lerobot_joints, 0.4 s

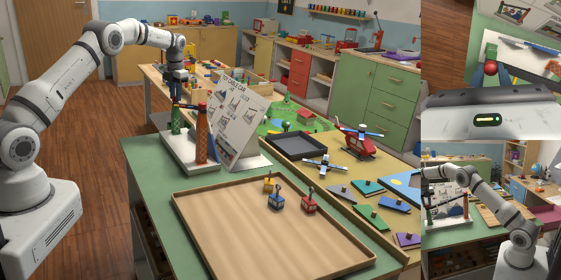R joints 19 53 52 0 74 16, 733 -232 200, 1 0 -100, -57 -82 0, 29. Torso joints 486. Base. Camera -596 -618 668, 89 15 -43, 19 -98 4
{"j1.pos": 19.0, "j2.pos": 53.3, "j3.pos": 52.2, "j4.pos": -0.1, "j5.pos": 74.2, "j6.pos": 15.7, "grip.pos": 26, "t1.pos": 486.3, "forward.pos": 0.0, "left.pos": 0.0, "turn_left.pos": 0.0}

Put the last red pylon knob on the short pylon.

{"j1.pos": 19.1, "j2.pos": 53.5, "j3.pos": 52.0, "j4.pos": 0.2, "j5.pos": 74.2, "j6.pos": 66.2, "grip.pos": 0, "t1.pos": 486.2, "forward.pos": 0.0, "left.pos": 0.0, "turn_left.pos": 0.0}
